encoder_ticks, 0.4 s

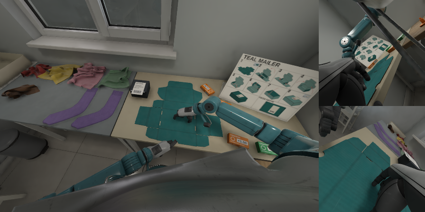R joints 14 48 -34 105 64 -51 -36, 388 -218 16, 1 0 -100, 48 88 0, 51, tips 12 1 124, 14 91 125, 6 44 71. L joints 14 25 -73 103 12 -12 4, 246 -102 17, 18 -51 -84, -27 80 -54, 33, tips 15 -14 109, 15 -80 111, 6 -44 74. Torso joints 352. Base. Head -13 56. Camera 122 -16 616, 55 -12 -83, -22 -98 0
2208,2589,1659,3237,2776,1464,1641,51,12,1,124,14,91,125,6,44,71,2210,2329,1217,3220,2184,1907,2093,33,15,-14,109,15,-80,111,6,-44,74,352,0,0,2048,1905,2681

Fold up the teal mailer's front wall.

2217,2591,1661,3224,2794,1457,1631,50,15,3,125,15,90,126,6,44,72,2193,2300,1246,3233,2167,1824,2099,33,15,-13,109,15,-81,111,6,-44,75,352,0,0,2048,1904,2681
